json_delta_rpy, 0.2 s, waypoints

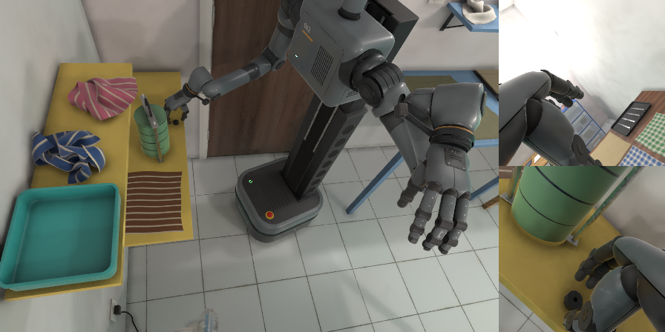R 521 -257 31, 6 0 -100, 99 -12 6, 41, tips 17 18 123, 26 76 125, 6 76 125, -13 40 67. L 357 579 579, 36 35 -86, -61 -61 -50, 96, tips 17 13 122, 29 -106 123, 6 -107 125, -18 -107 121. Base. Camera 768 619 1026, -36 -45 -82, -88 45 14

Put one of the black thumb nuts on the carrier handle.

{"right": {"position": {"x": 0.1, "y": 0.1, "z": -2.1}, "grip": 0.42, "thumb": {"thumb_x": 0.0, "thumb_y": 1.0, "thumb_z": 0.0}, "index": {"index_x": -0.1, "index_y": 0.0, "index_z": -0.1}, "middle": {"middle_x": 0.0, "middle_y": 0.2, "middle_z": 0.5}, "ring": {"ring_x": 0.0, "ring_y": 0.0, "ring_z": 0.1}}, "base": {"forward": 0.2, "left": 0.0, "turn_left": 0.0}}
